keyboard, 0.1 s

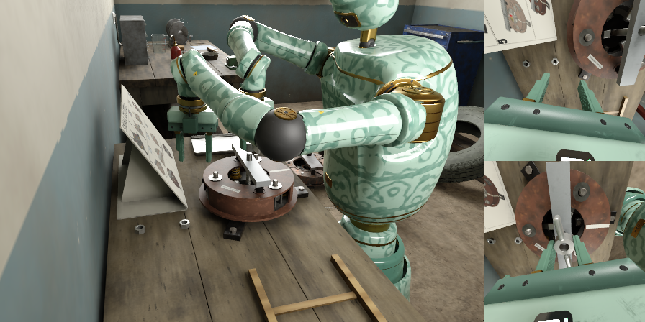R 31 396 914, 0 100 0, 90 0 43, 33. L -108 384 805, 0 100 0, 100 0 -7, 56. Base. Camera 582, 1 44 90, 100 -2 0

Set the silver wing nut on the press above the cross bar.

R> f2 s1 x10
